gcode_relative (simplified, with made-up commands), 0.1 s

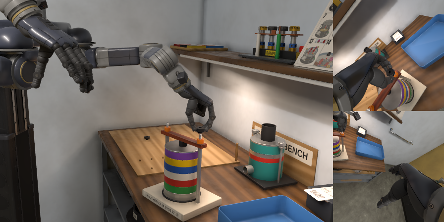R 340 -431 474, 0 0 -100, 100 0 0, 96, tips 15 -12 123, 21 106 124, 4 106 125, -13 107 122, -28 104 102. L 597 -56 292, 0 0 -100, -91 -42 0, 20, tips 15 -31 123, 24 -66 125, 6 -65 125, -10 -42 56, -22 -41 51. Base. Camera 683 -1071 589, -18 95 -24, 98 19 2

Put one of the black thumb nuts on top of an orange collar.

T2 G91 G1 X0.6 Y0.5 Z-2.0 A0.0 B0.0 C0.0 S4.8
